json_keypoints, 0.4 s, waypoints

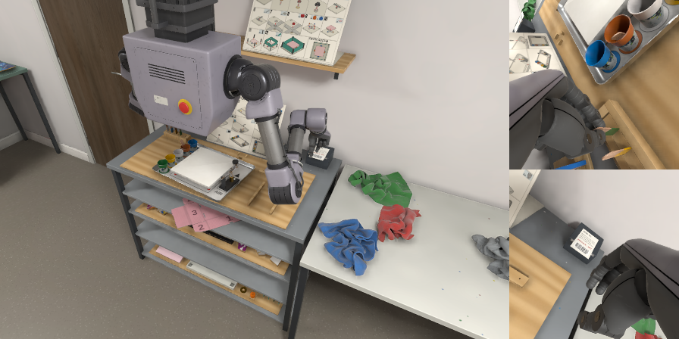R 379 -328 253, -9 0 -100, 100 -1 -9, 31, tips 15 24 124, 22 69 125, 5 70 125, -11 40 66, -27 38 59. L 482 477 91, 26 20 -94, 0 98 21, 0, tips 15 -39 124, 21 -52 125, 5 -51 124, -11 -40 63, -27 -38 57. Base. Camera -744 -595 1019, 71 34 -61, 45 -89 2
{"right": {"points": [389.7, -327.9, 372.3, 353.9, -327.3, 255.0, 405.0, -327.7, 250.6], "thumb": [15.0, 23.5, 124.4], "index": [22.5, 69.4, 125.0], "middle": [5.0, 70.1, 125.2], "ring": [-11.3, 40.2, 65.9], "little": [-27.1, 37.7, 59.5]}, "left": {"points": [451.0, 452.0, 203.9, 481.8, 486.3, 92.7, 481.9, 466.7, 88.5], "thumb": [15.0, -38.7, 123.6], "index": [20.9, -52.1, 124.8], "middle": [5.0, -51.0, 124.4], "ring": [-11.4, -40.1, 62.6], "little": [-27.1, -37.6, 56.8]}, "base": [0.0, 0.0, 0.000]}

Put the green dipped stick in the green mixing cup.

{"right": {"points": [389.7, -327.9, 372.4, 353.8, -327.3, 255.0, 405.1, -327.7, 250.6], "thumb": [14.7, 23.4, 124.9], "index": [22.4, 70.3, 125.2], "middle": [5.0, 70.5, 125.4], "ring": [-11.4, 40.2, 66.0], "little": [-27.6, 37.6, 58.8]}, "left": {"points": [451.6, 452.7, 209.0, 482.5, 487.0, 97.8, 482.5, 467.4, 93.6], "thumb": [15.9, -48.1, 120.5], "index": [20.8, -46.0, 123.1], "middle": [5.0, -47.5, 122.5], "ring": [-11.4, -40.1, 58.5], "little": [-27.1, -37.6, 54.2]}}
